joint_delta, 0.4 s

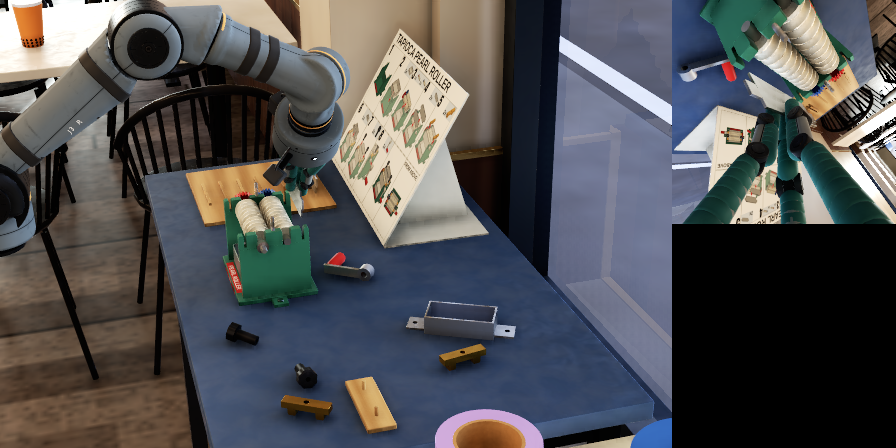R joints 39 -39 44 74 20 80 -131, 632 83 174, 1 63 -78, -100 3 1, 7. Torso joints 725. Base. Camera 317 -1519 880, 21 88 -43, 97 -24 -4

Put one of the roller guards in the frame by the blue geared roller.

R499503512493500514480493 B500500500
